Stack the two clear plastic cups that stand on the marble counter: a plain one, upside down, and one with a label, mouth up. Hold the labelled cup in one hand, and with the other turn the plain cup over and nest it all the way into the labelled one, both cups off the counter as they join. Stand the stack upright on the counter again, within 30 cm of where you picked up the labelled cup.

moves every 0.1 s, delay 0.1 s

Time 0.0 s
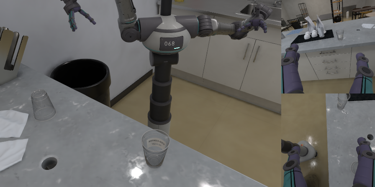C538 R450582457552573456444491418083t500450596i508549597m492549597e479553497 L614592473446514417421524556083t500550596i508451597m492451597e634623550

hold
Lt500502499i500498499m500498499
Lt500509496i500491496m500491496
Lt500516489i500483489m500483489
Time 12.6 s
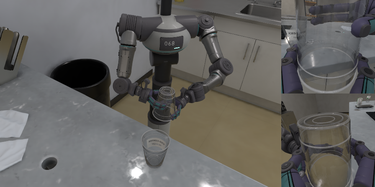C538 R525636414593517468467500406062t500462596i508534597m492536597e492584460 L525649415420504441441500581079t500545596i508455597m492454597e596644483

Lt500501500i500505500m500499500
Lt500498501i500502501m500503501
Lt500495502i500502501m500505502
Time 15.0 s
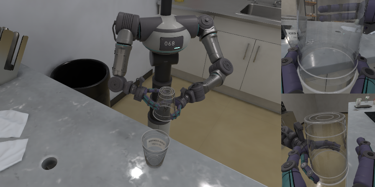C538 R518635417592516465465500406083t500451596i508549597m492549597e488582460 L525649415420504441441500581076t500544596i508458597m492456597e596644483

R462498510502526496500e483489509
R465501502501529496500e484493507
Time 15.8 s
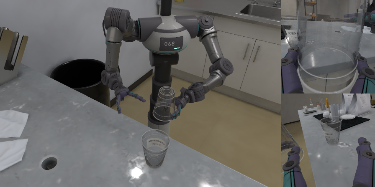C538 R494638405547515413412502453083t500450596i508550597m492549597e483581462 L525649415420504441441500581076t500544596i508458597m492456597e596644482

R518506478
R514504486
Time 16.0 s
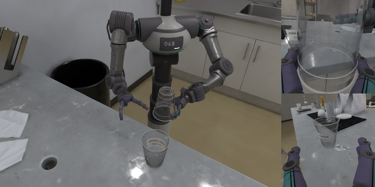C538 R498640399544517412411500455083t500450596i508550597m492549597e486583460 L525649415420504441441500581076t500544596i508458597m492456597e596644482

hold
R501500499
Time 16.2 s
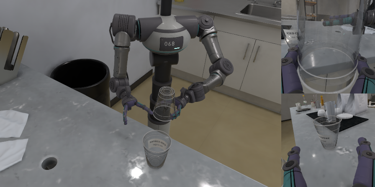C538 R500640397544517412411500455083t500450596i508550597m492549597e487584460 L525649415420504441441500581076t500544596i508458597m492456597e596644482

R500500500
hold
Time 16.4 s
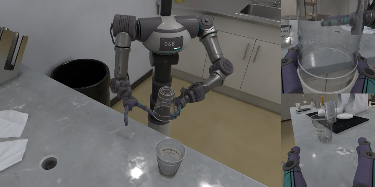C538 R500640397544517412411500455083t500450596i508550597m492549597e487584460 L525649415420504441441500581076t500544596i508458597m492456597e596644482

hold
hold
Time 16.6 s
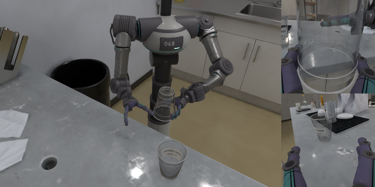C538 R501641396544517412411500455083t500450596i508550597m492549597e487584460 L525649415420504441441500581076t500544596i508458597m492456597e596644483

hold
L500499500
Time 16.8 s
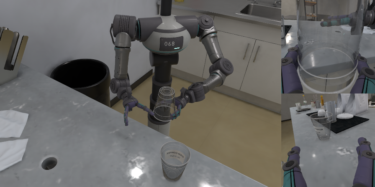C538 R501641396544517412411500455083t500450596i508550597m492549597e487584460 L525649415420504441441500581076t500544596i508458597m492456597e596644483

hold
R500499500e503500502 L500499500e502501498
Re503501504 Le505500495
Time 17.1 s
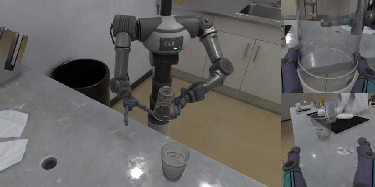C538 R500641396544517412411500455083t500450596i508550597m492549597e487584460 L525649415420504441441500581076t500544596i508458597m492456597e596644482

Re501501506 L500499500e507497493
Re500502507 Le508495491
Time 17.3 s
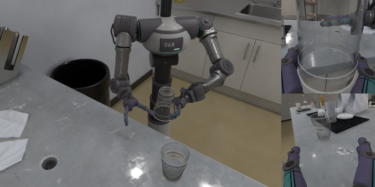C538 R501641396544517412411500455083t500450596i508550597m492549597e488584460 L525649415420504441441500581076t500544596i508458597m492456597e597644482

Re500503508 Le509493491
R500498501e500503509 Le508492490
